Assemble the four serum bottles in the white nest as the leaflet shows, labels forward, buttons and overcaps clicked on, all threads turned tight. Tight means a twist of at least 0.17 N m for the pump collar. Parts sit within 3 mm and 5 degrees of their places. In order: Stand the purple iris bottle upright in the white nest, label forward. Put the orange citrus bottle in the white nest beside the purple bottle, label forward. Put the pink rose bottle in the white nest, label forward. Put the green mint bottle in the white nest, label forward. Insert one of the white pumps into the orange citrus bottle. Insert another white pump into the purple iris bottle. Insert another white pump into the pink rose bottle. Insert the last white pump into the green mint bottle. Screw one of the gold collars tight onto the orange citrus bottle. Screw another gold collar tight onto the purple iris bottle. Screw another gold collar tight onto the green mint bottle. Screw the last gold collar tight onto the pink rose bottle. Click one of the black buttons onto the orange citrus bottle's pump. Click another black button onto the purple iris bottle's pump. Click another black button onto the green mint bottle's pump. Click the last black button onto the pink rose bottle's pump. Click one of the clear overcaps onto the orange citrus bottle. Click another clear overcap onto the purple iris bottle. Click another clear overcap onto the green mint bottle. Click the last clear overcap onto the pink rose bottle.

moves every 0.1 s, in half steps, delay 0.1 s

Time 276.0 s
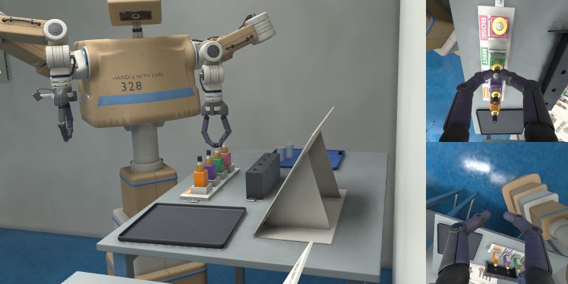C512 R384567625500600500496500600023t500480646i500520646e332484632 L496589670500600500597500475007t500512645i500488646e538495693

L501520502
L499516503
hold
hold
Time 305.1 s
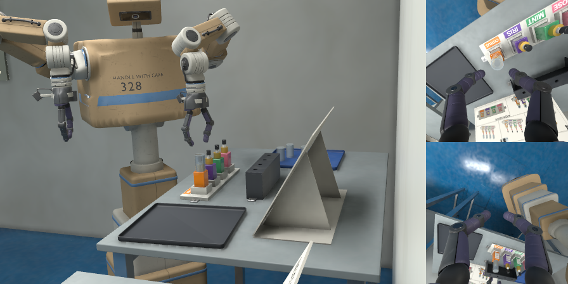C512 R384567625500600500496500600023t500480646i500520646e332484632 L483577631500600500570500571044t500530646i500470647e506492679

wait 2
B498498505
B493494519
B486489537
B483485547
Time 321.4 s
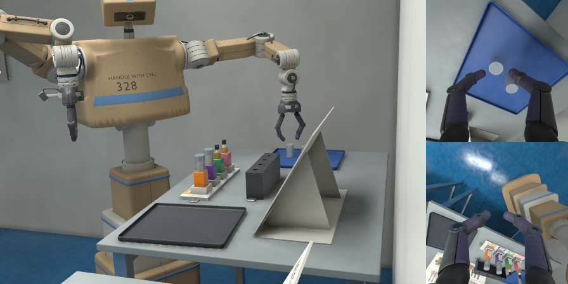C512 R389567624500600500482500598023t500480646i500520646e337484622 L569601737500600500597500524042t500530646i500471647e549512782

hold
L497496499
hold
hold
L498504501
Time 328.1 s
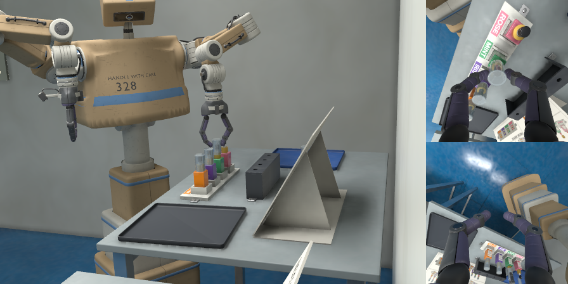C512 R389567624500600500482500598023t500480646i500520646e337484622 L496589669500600500597500524026t500522646i500479646e525495708

L502516503t500472487i500538480
L502522503t500465480i500548469
L502524503t500465480i500548468
L502522503i500549468
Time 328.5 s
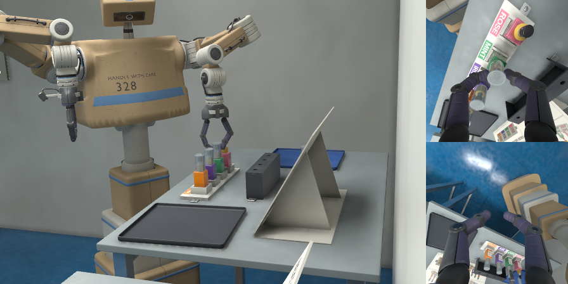C512 R389567624500600500482500598023t500480646i500520646e337484622 L497592669500600500597500524024t500519644i500479645e526497707

L500526504
L500524504
hold
hold
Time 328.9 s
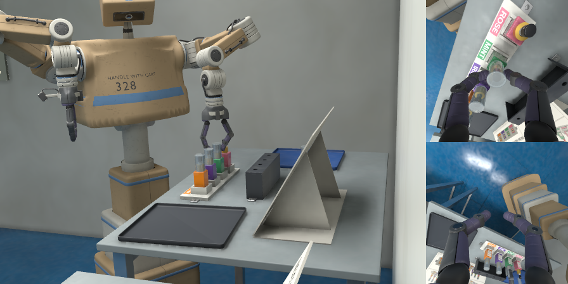C512 R388567624500600500482500598023t500480646i500520646e337484622 L497593669500600499597500524024t500520644i500479645e526498707

L500510504
L500496504
L500486504
L500478504
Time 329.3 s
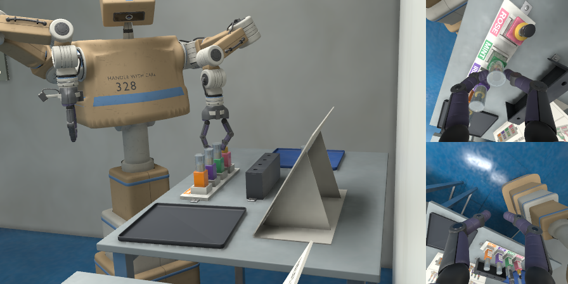C512 R389567623500600500482500598023t500480646i500520646e337484622 L497593669500600500597500524024t500520644i500479645e526498707

L500480504
hold
hold
hold
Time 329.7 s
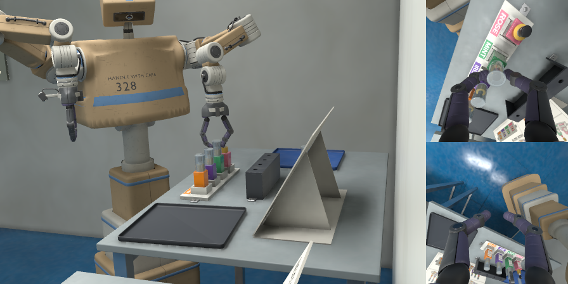C512 R389567624500600500482500598023t500480646i500520646e336484622 L497590669500600500597500524024t500520644i500479645e526496708

L499506503t500474488i500540479
L500514504t500491497i500515495e496508493
L500512504t500501500i500499500e494502494
Lt500503500i500497500e495500496
Lt500504500i500496500
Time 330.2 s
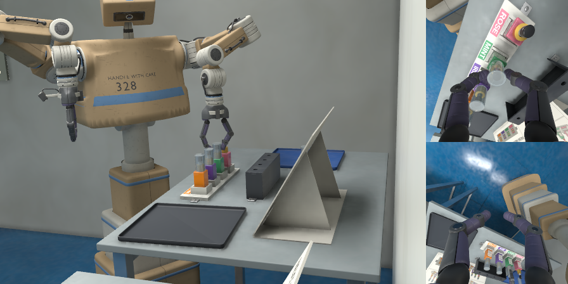C512 R389567624500600500482500598023t500480646i500520646e337484622 L497592669500600500597500524028t500522645i500478646e525497707

L502494503i500497500
L501474502
L502454503t500502500i500497500
L507446508t500503501
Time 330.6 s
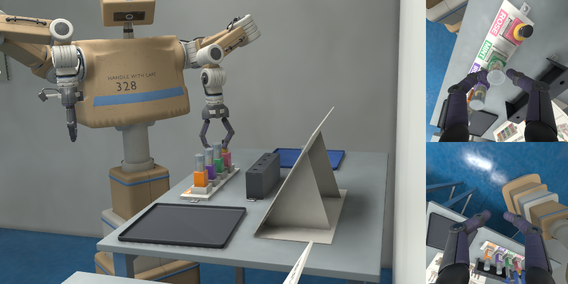C512 R389567624500600500482500598023t500480646i500520646e337484622 L497591669500600500597500524034t500525645i500474646e526496708

L518450515t500503501i500497501
L547470533t500503501
L577490553
L600504569e562502580
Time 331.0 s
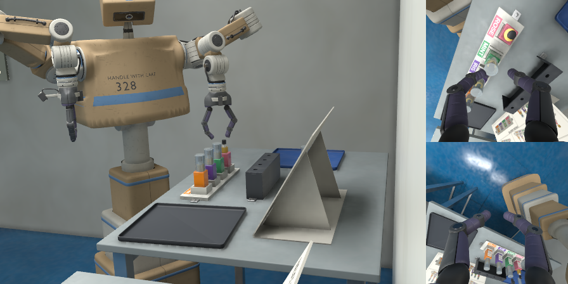C512 R388567624500600500482500598023t500480646i500520646e337484622 L501581672500600500597500524040t500528646i500471647e529490714

L609512576e560506588
L610516575e554514589
L611520577e548522590
L610522575e536520586
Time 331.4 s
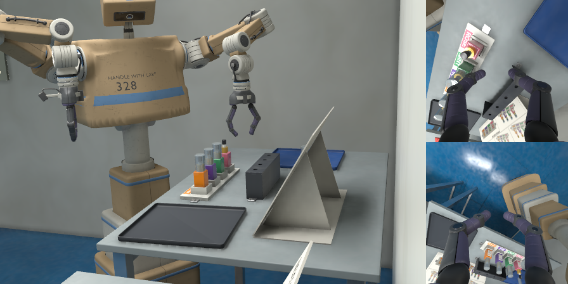C512 R389567624500600500482500598023t500480646i500520646e336484622 L523584687500600500597500524042t500529646i500471647e542492733

L609522573e528524581
L610524575e522528575
L608526574
L610528575e514538561
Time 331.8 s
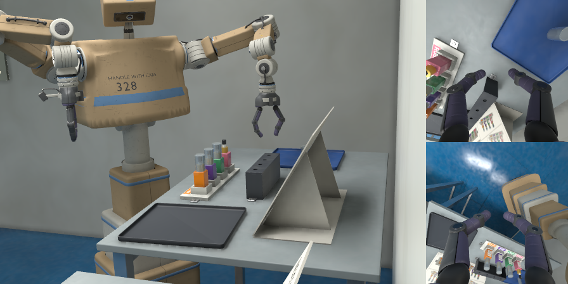C512 R389567624500600500482500598023t500480646i500520646e336484622 L550590704499600500597501524042t500529646i500471647e550498755

L608530574e510536545
L606532571e507538533
L596530562e506534518
L574528552e505534504
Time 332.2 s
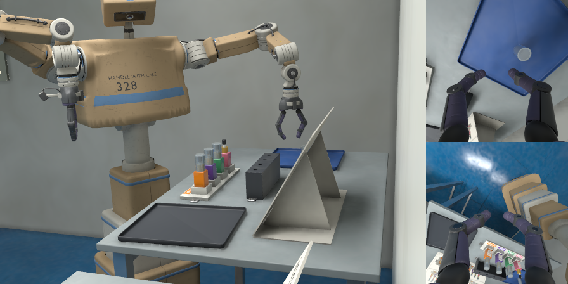C512 R389567624500600500482500598023t500480646i500520646e337484622 L572597719499600500597501524042t500529646i500471647e552506764

L547522533e503526498
L521512516e501514495
L506502503501500497500e501506495
hold
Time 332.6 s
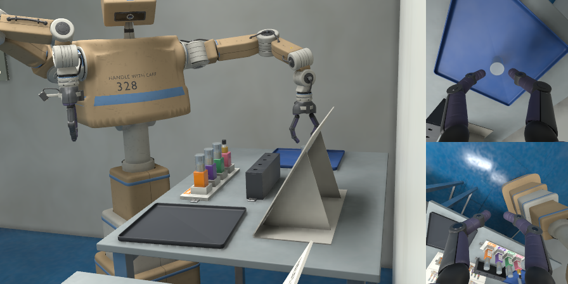C512 R389567624500600500482500598023t500480646i500520646e337484622 L581602725499600500597501524042t500529646i500471647e552510765

hold
L496504498
L495512496
L496524498
